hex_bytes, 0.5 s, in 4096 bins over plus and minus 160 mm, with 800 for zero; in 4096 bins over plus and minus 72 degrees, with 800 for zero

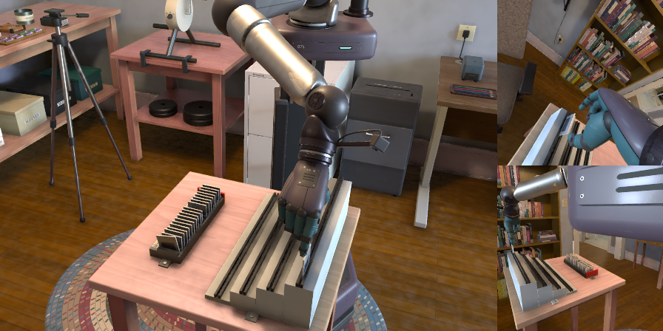R 116 539 659, 0 100 0, -36 0 -93, 34, tips 15 13 124, 15 80 125, 7 44 74, -10 40 66, -22 39 59. Base. Camera 720, 1 51 86, 100 -2 0

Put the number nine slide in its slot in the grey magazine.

7F57F9856800800800A6D800800800800800800800800800800800800800800800800800800
